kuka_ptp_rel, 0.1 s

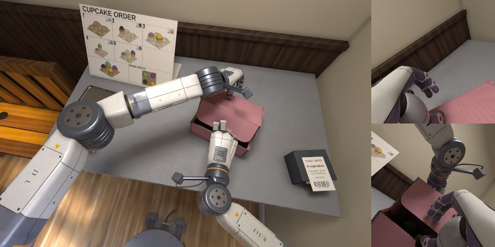R joints 61 28 -80 111 -13 -64 80, 618 18 156, 68 20 -70, 68 20 71, 35, tips 15 22 124, 24 72 125, 6 70 125, -10 40 66, -21 39 60. L joints 86 13 -87 52 59 -44 54, 807 31 158, 20 -24 -95, -98 1 -21, 32, tips 15 -24 124, 24 -72 125, 6 -71 125, -10 -40 66, -21 -39 59. Torso joints 693. Base. Camera 354 -11 710, 39 22 -89, 49 -87 0

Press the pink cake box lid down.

R: PTP_REL {A1 -1.72, A2 -0.83, A3 -0.24, A4 -1.21, A5 -4.66, A6 -0.44, A7 2.01}
R: GRIP(35.6)
L: PTP_REL {A1 -0.15, A2 0.14, A3 -0.09, A4 0.45, A5 -0.40, A6 -0.01, A7 0.50}
L: GRIP(39.2)
